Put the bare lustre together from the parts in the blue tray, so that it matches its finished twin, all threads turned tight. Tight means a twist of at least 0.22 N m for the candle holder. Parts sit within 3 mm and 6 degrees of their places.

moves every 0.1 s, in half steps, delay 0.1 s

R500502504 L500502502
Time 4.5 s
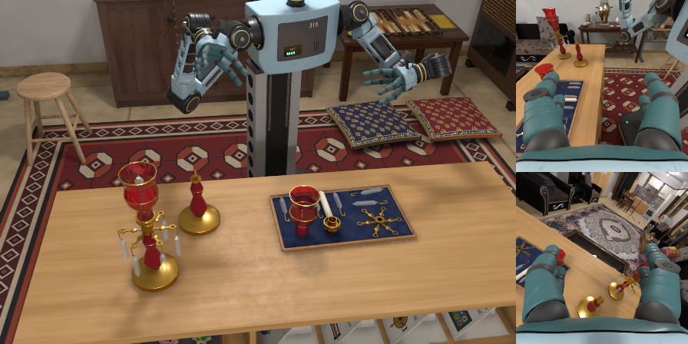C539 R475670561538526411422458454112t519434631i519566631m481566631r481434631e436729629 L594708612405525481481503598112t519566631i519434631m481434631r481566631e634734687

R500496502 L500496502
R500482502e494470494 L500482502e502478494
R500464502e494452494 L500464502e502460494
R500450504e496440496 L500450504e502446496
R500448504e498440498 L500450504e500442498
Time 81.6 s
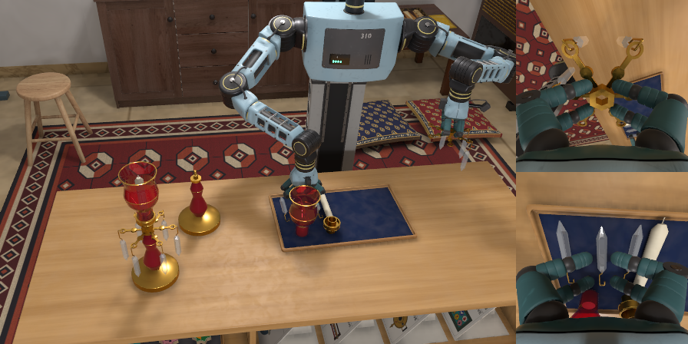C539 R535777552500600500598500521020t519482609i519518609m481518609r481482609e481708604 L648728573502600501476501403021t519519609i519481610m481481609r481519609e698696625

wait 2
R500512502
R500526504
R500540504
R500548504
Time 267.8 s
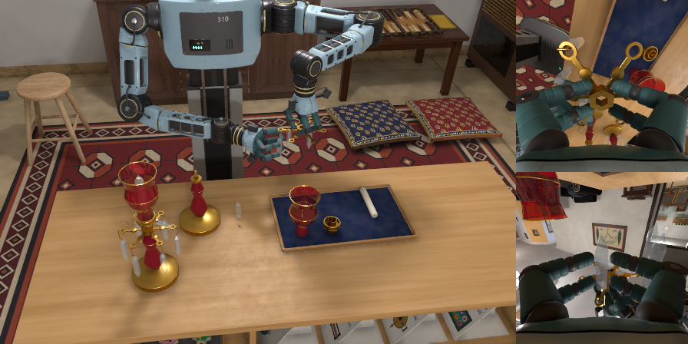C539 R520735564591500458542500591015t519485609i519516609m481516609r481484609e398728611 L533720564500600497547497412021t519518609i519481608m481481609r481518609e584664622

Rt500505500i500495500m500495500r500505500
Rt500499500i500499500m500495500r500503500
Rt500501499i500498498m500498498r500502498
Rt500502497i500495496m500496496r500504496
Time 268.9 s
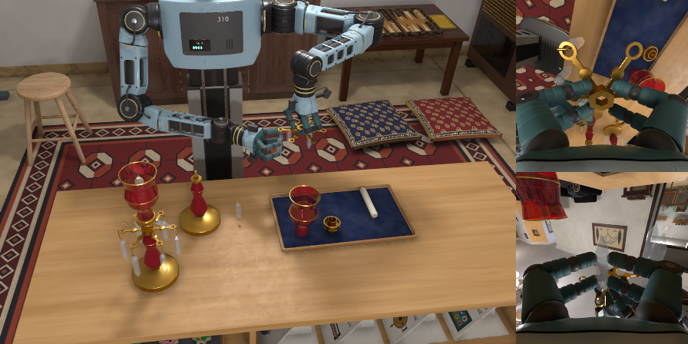C539 R520735564591500458542500591010t519487608i519513609m481513609r481487608e398728611 L533720564500600497547497412021t519518609i519481608m481481609r481518609e584664622

L496500492500518500500
L496500488500526500500
L495500484500532500500
L493500482500538500500
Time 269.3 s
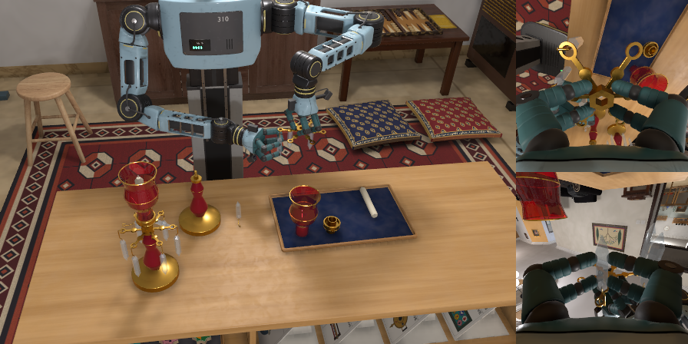C539 R520735564591500458542500591010t519487608i519513609m481513609r481487608e398728611 L533720562500600497540497408021t519518609i519481608m481481609r481518609e583664621

L493500480500542500500
L491500480500544500500
L489500480498544500500
L487500480498542500500
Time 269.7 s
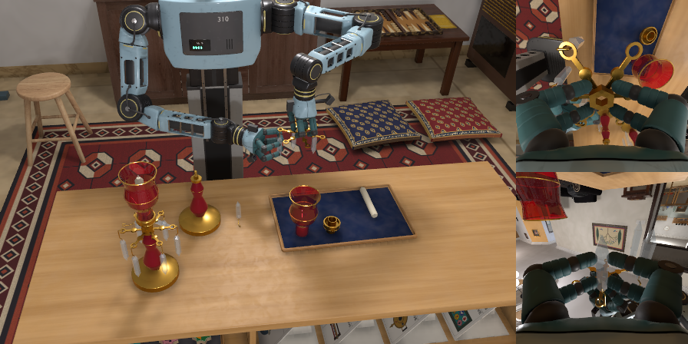C539 R520735564591500458542500591010t519487608i519513609m481513609r481487608e398728611 L532720559499600497519498402021t519518609i519481608m481481609r481518609e582664619

L487500482498542500500
L485500481500542500500
L485500483500544500500
L483500483500544500500
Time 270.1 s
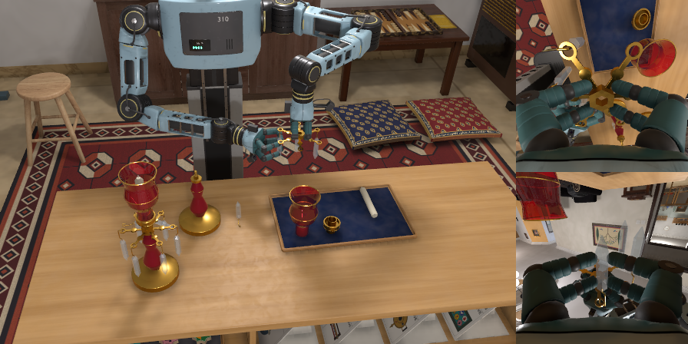C539 R520735564591500458542500591010t519487608i519513609m481513609r481487608e398728611 L530720556498600497496497400021t519518609i519481608m481481609r481518609e580665616

L480500485500544500500
L480498485498544500500e485492477
L478498487498544500500e487490482
L478498487498542500500
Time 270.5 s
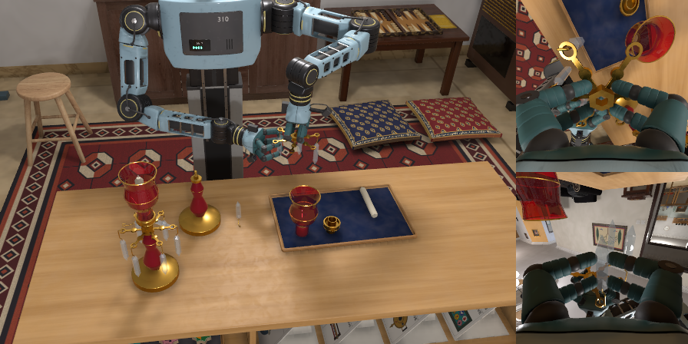C539 R520735564591500458542500591010t519487608i519513609m481513609r481487608e398728611 L528720553498600498472497404021t519518609i519481608m481481609r481518609e578665612

L478500489500542500500
L476500491500542500500
L476500493500544498500
L476500493500544500500
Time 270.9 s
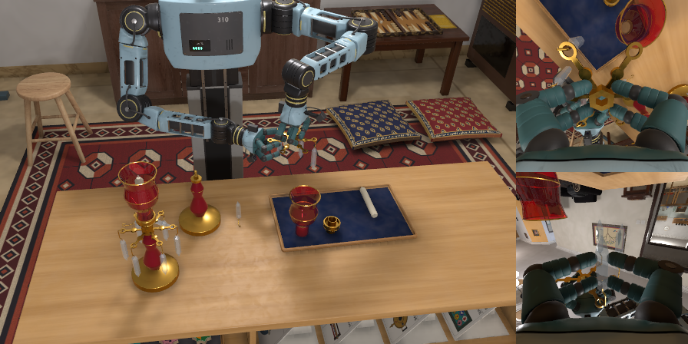C539 R520735564591500458542500591010t519487608i519513609m481513609r481487608e397728610 L524720550497600498450497414021t519518609i519481608m481481609r481518609e576664609

L474498495500544500500
L474500495500544500500
L476500497498540500500
L480500499498536500500
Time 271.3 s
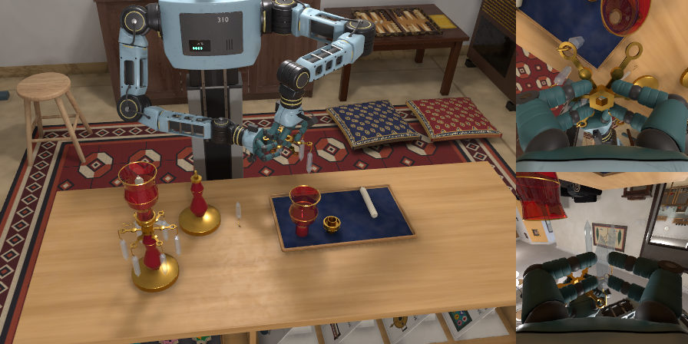C539 R520735564591500458542500591010t519487608i519513609m481514609r481487608e397728610 L521720549497600499431497428021t519518609i519481608m481481609r481518609e574664606

L484498499498528500500
L486498502500520500500
L490498502500512500500
Lt500491494i500513492m500513491
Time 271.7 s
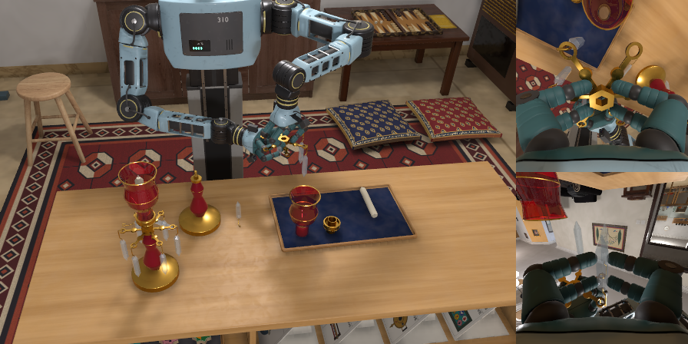C539 R520735564591500458542500591010t519487608i519513609m481513609r481487608e397728610 L518720549497600499419497441021t519518609i519481608m481481609r481518609e573665605

hold
hold
hold
R498502502500504500500
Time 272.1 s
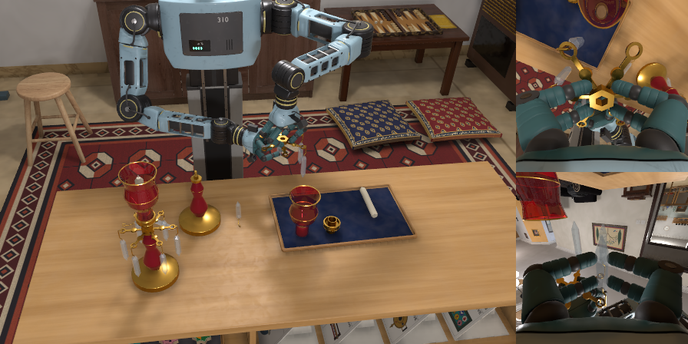C539 R520735564591500458542500591010t519487608i519513609m481513609r481487608e397728610 L518720549496600499418496443021t519518609i519481608m481481609r481518609e572665604

R496502502500506500500
R498504504
Rt500501499i500497498m500497498r500502499
Rt500501500i500499500m500499500r500501500
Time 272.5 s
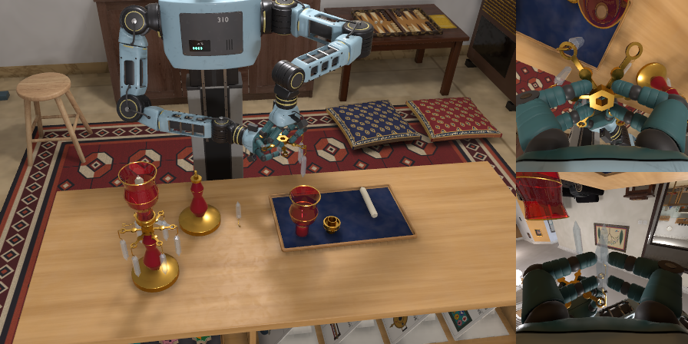C539 R520735564590500456544500590010t519487608i519513609m481513609r481487608e397728610 L518720549496600499418496443021t519518609i519481608m481482609r481518609e572665604

R498504502t500499500i500501500m500501500r500499500
Rt500498500i500502500m500503500r500498500
hold
Rm500501500
Rt500495500i500505500m500504500r500496500
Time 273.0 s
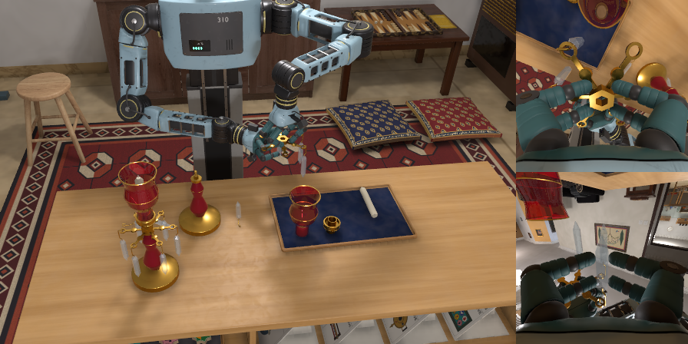C539 R520735565590501455545500590014t519485609i519515609m481516609r481485609e397728610 L518720549496600499418496443021t519518609i519481608m481482609r481518609e572665604

Rr500495500
hold
hold
hold
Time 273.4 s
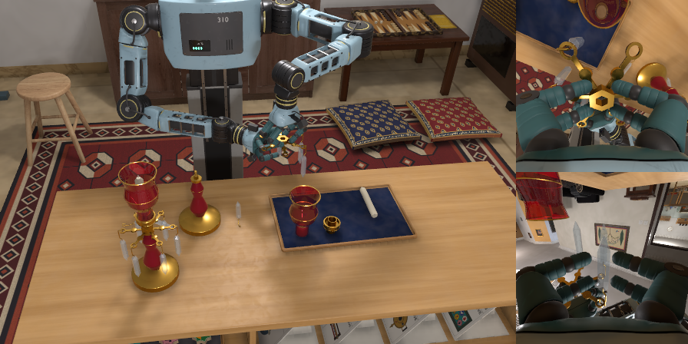C539 R520735565590501455545500590023t519481609i519520609m481519609r481481609e397728610 L518720549496600499418496443021t519518609i519481608m481482609r481518609e572665604

R492504504
R486504508
R478504511
R469502515
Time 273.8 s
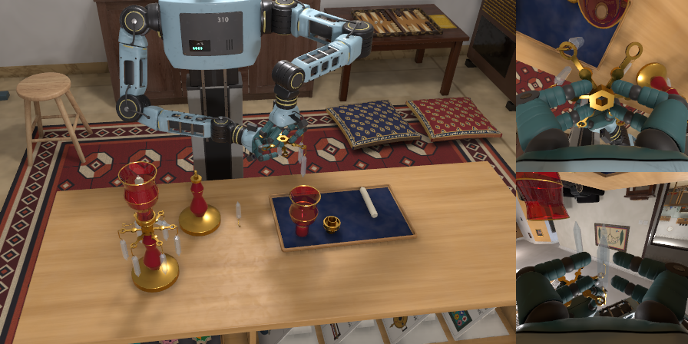C539 R519735565590501455545500590023t519480609i519520609m481519609r481480609e397728610 L518720549496600499418496443021t519518609i519481608m481482609r481518609e572665604

R463502519 L498500502500500498500
R455502520
R439500522498500498500
R423498523
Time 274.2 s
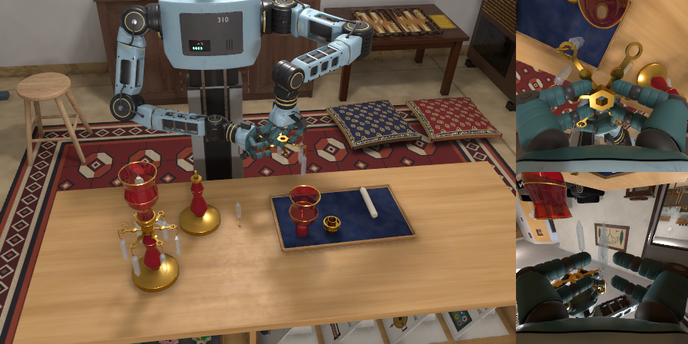C539 R513735568590501455545500590023t519480609i519520609m481520609r481480609e391728612 L518720549497600499418497443021t519518609i519481608m481482609r481518609e572665604

R409494523498494498500
R401492523498486498500e407478537
R399492523500476500500i500499500m500499500r500501500e392444486
R403494519502466508500t500502499i500496498m500496498r500504498 L502498504500502500500
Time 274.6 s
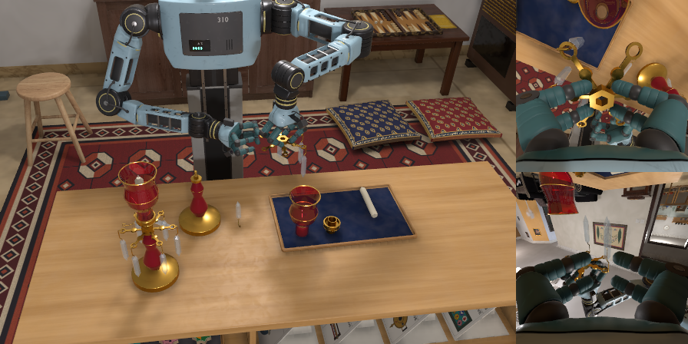C539 R499733571591500459541500591023t519480609i519520609m481520609r481480609e379727617 L518720549497600499418497443021t519518609i519481608m481482609r481518609e572665604

R409496515504458514500t500501500i500499500m500499500r500501500 L504500506
R412496507505452520500t500502500i500497499m500497499r500503499 L508500508500504500500
R412498501505448524500t500500501i500500501m500501501r500500501 L510500512500506500500
R410500495505446528500e474282377 L513500516500508500500
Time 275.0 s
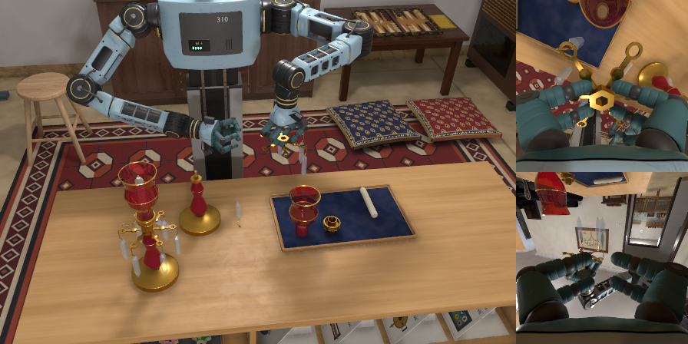C539 R486732574598507480520501598019t519482608i519518608m481517608r481483608e363708602 L518720549497600499417497444021t519518609i519481608m481482609r481518609e573664605

R410502493503442532500m500501501r500499501e503286400 L515500521500510500500
R408504491499436538500e533292417 L521500525500512500500
R406506485494430544500e560304430 L527500531500514500500
R407508479490426548500e574332447 L533500535500516500500
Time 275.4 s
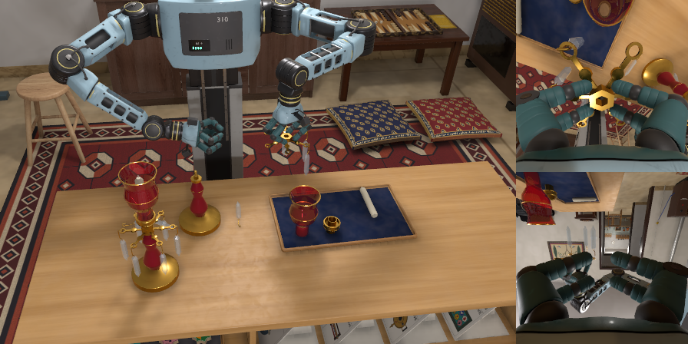C539 R472732574597522509490501600020t519482609i519518609m481518609r481482609e361677585 L521720552497600499414497449021t519518609i519481608m481482609r481518609e575664608

R421510477491436542500e567378464 L537500537500518500500
R449508484493456530500e547430480 L537500539500520500500
Re526460491 L529498533500518498500
R488504498 L517500523
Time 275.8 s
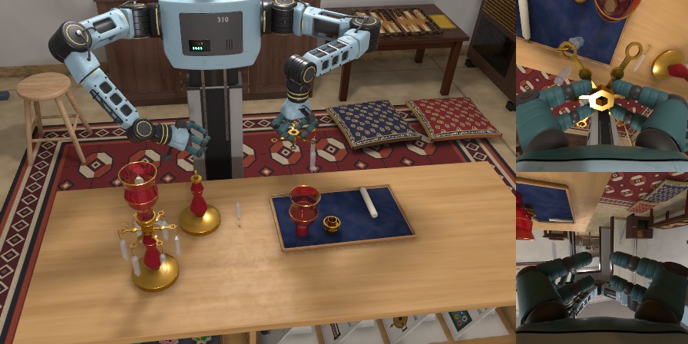C539 R461734572584541536460500592020t519482609i519518609m481518609r481482609e369657578 L527720558496600499409496458021t519518609i519481608m481482609r481518609e580665614

hold
hold
hold
L500500502500500500500
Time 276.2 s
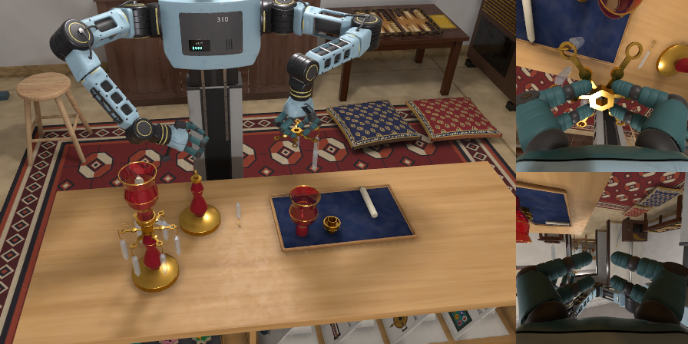C539 R460734571582542538458500591020t519482609i519518609m481518609r481482609e371655577 L528720559497600499408497461021t519518609i519481608m481482609r481518609e581665617

hold
hold
R502500504
hold
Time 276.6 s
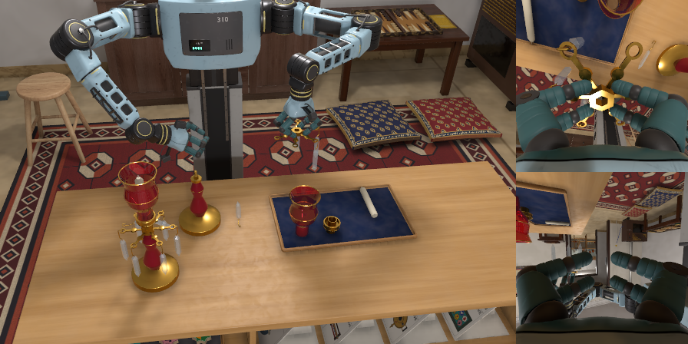C539 R460734571582543538458500591020t519482609i519518609m481518609r481482609e371655577 L528720560497600499408497461021t519518609i519481608m481482609r481518609e581665617

hold
hold
hold
hold
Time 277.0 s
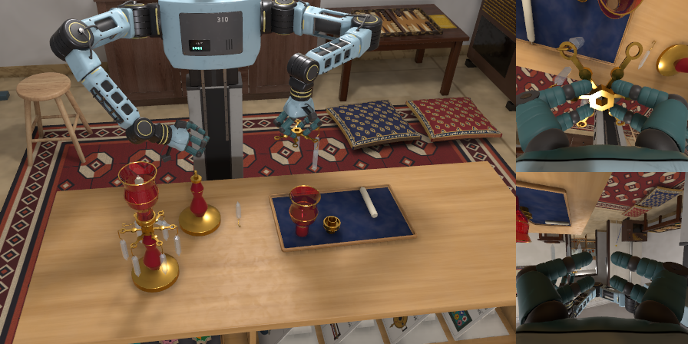C539 R461734572582543538458500591020t519482609i519518609m481518609r481482609e371655577 L528720559497600499408497461021t519518609i519481608m481482609r481518609e581665617

hold
hold
hold
hold
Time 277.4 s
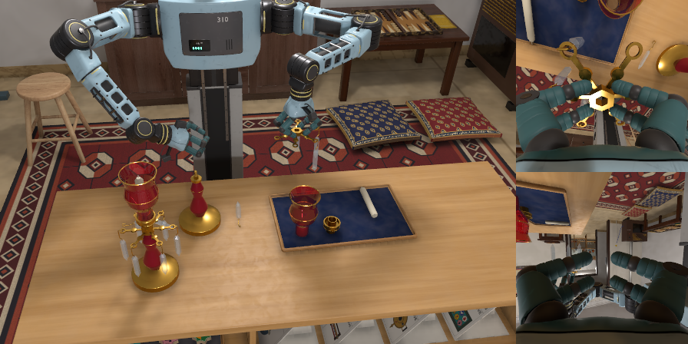C539 R461734572582543538458500591020t519482609i519518609m481518609r481482609e371655577 L528720559497600499408497461021t519518609i519481608m481482609r481518609e581665617

R502502504496500498500
R508506506490498496500
R518512509480498489500
R528520513471496485500
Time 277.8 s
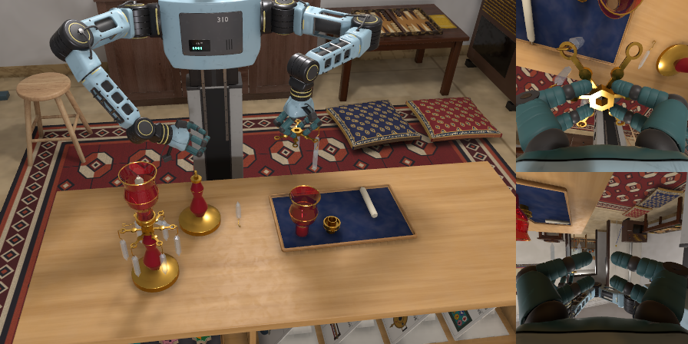C539 R461734572582543538457503590020t519482609i519518609m481518609r481482609e371655577 L528720559497600499408497461021t519518609i519481608m481482609r481518609e581665617

R537526517459496479500
R545530522445496476500e486546504
R551532522433496476500e486552506
R551534524423494477500e486564510
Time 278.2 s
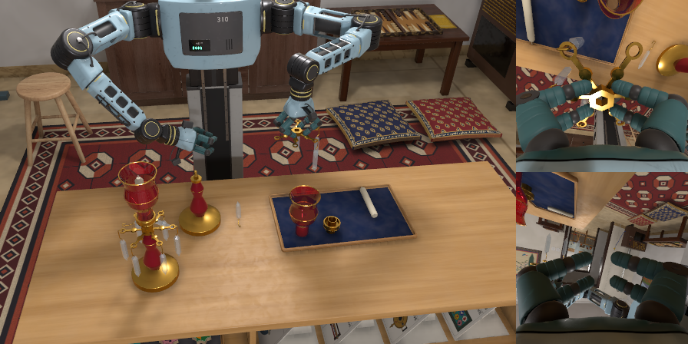C539 R468738574586541530457528586020t519482609i519518609m481518609r481482609e370662577 L528720559497600499408497461021t519518609i519481608m481482609r481518609e581665617

R549538524413494481500e479570515
R543538522404494487500e475576523
R533540519398492496500e471580531
R519540519396490506500
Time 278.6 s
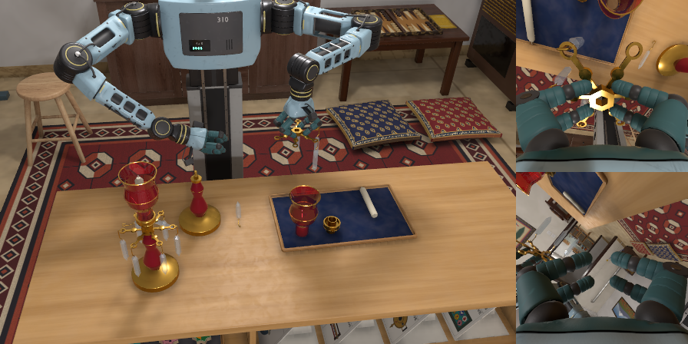C539 R476744577589542514458568561020t519482609i519518609m481518609r481482609e368673579 L528720559497600499408497461021t519518609i519481608m481482609r481518609e581665617

R505542518395486516500e468578545 L498500502
R491542516397480526500e468574551
R475546519401474537500e468570557
R459548521408468547500e468562559
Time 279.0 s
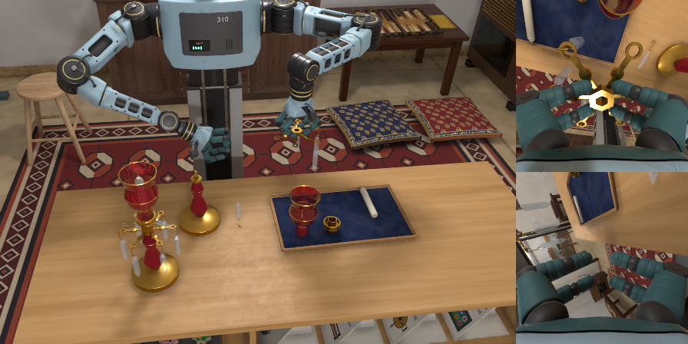C539 R477750579585553494448585512020t519482609i519518609m481518609r481482609e363686585 L528720559497600499408497461021t519518609i519481608m481482609r481518609e581665617

R447546524416462553500e468554561
R437544526426456555500e470544559
R431540530438452558500e472538557
R429536532448452556500e476530553
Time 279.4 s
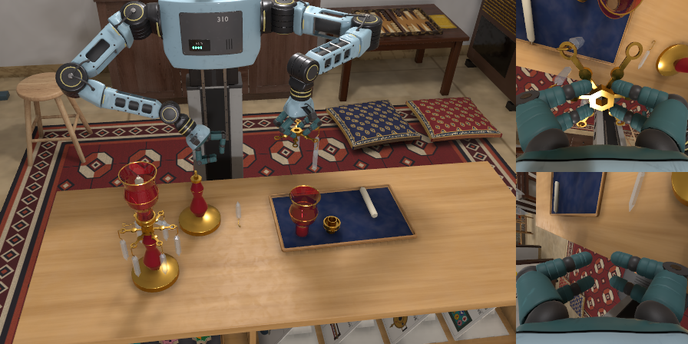C539 R469757582570569483430562464020t519482609i519518609m481518609r481482609e358695595 L528720559497600499408497461021t519518609i519481608m481482609r481518609e581664617

R431532530458452553500e478522547
R437526528468456545500e483516539
R445522526477462539500e485512531
R457516523483468529500e489508524
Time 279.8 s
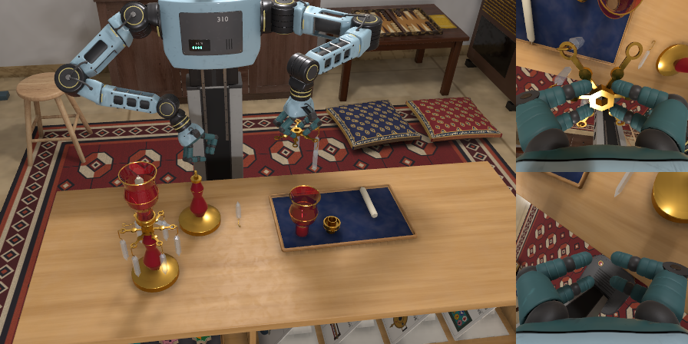C539 R457762587553583481430530435020t519482609i519518609m481518609r481482609e355700603 L528720559497600499408497461021t519518609i519481608m481482609r481518609e581664617

R469512515489478522500e493504516
R484506509
hold
hold
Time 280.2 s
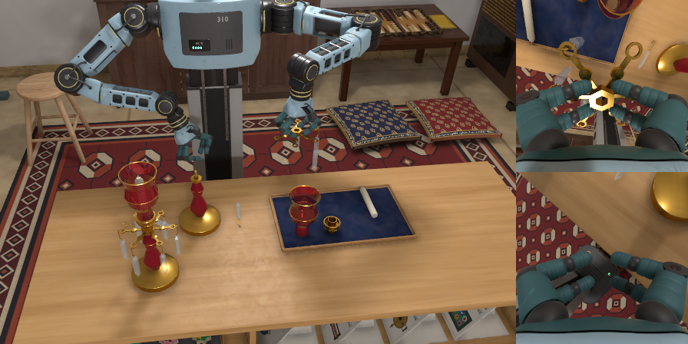C539 R452764589546587482436518425020t519482609i519518609m481518609r481482609e353701607 L528720559497600499408497461021t519518609i519481608m481482609r481518609e581665617

hold
R488504486500498504500 L502500506500502500500
R475506467500494508500 L506500510500504500500
R448504442501492516500 L512500514498506500500
R427500421503488522500 L515500517498508500500
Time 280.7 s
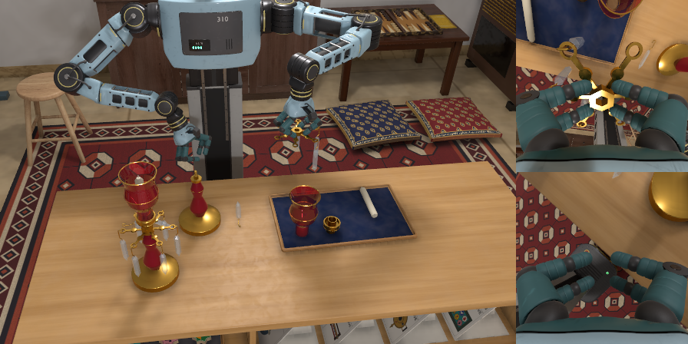C539 R451764587544588483437517424020t519482609i519518609m481518609r481482609e353700606 L529720560497600499408497462021t519518609i519481608m481482609r481518609e581665618

R407494399503486530500 L515502519500508500500
R402488379505482532500 L515502519500508500500
R411490359507482534500 L511502516500508500500
R429494345507480534500 L512500512500506500500
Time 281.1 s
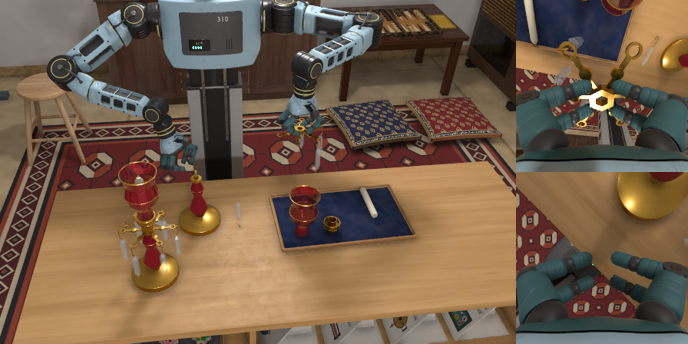C539 R438764573532594487441509420020t519482609i519518609m481518609r481482609e351693603 L531720562496600499406496466021t519518609i519481608m481482609r481518609e583665621

R452508334509480536500
R472522335509480536500
R487544349509480534500
R498562374507482530500
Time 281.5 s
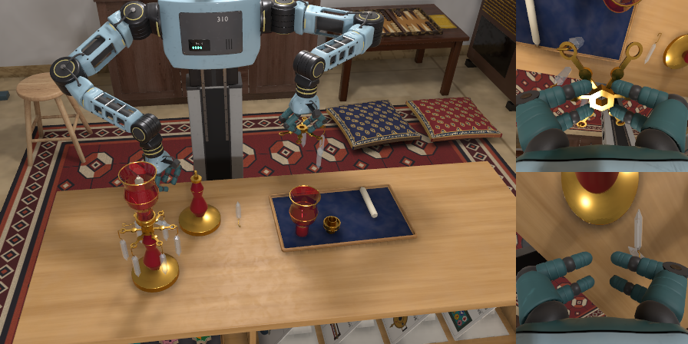C539 R428765547515599495449504414020t519482609i519518609m481518609r481482609e359692592 L532720564496600499405496469021t519518609i519481608m481482609r481518609e584665623

R503572416505486522500
R504570454501492516500
R501552482 L498500504
hold
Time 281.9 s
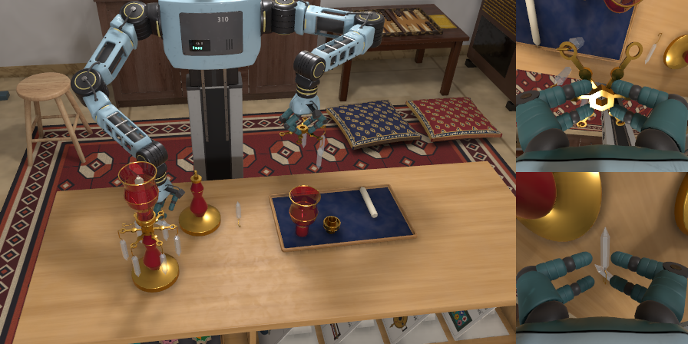C539 R428775531502600501456502410020t519482609i519518609m481518609r481482609e376695582 L533720563496600499405496469021t519518609i519481608m481482609r481518609e584665623

hold
hold
hold
hold
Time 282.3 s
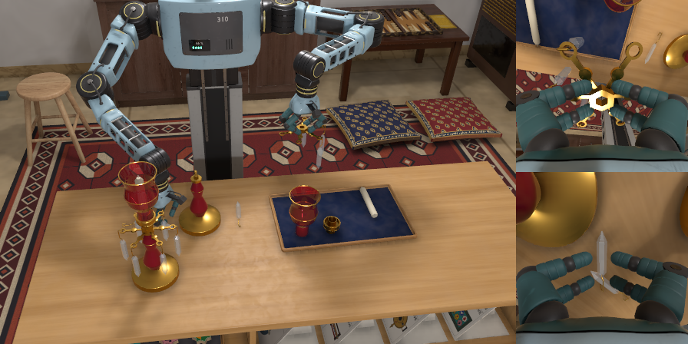C539 R428778530500600500457500410020t519482609i519518609m481518609r481482609e378697582 L533720564496600499405496469021t519518609i519481608m481482609r481518609e584665623

hold
R498504502
R498518502
R498532502
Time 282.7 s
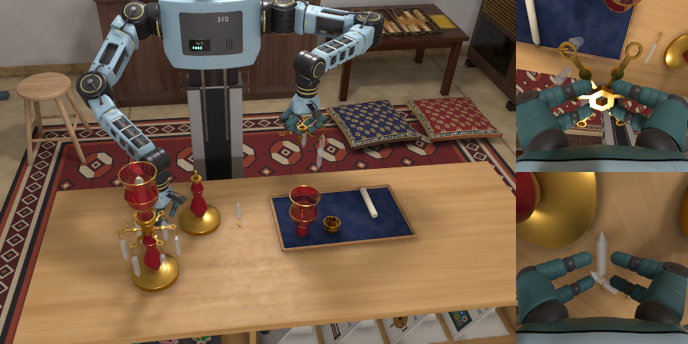C539 R428779530500600500457500410020t519482609i519518609m481518609r481482609e378697582 L533720564496600499405496469021t519518609i519481608m481482609r481518609e584665623

R498546502
R498552502
R500548502
R498538502
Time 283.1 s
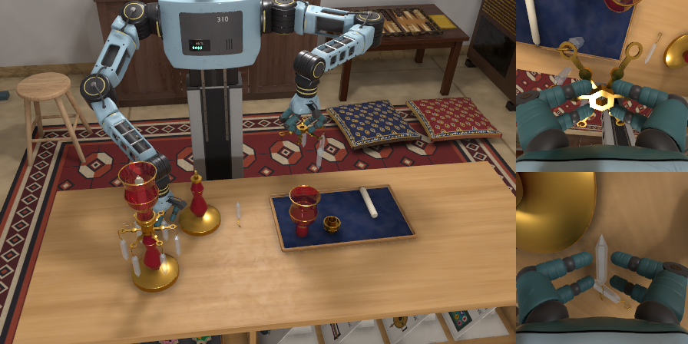C539 R428784530500600500457500410020t519482609i519518609m481518609r481482609e381699582 L533720564496600499405496469021t519518609i519481608m481482609r481518609e584665623

R500524504
R498514504
Rt500505500i500495500m500495500r500504500
Rm500496501r500504501
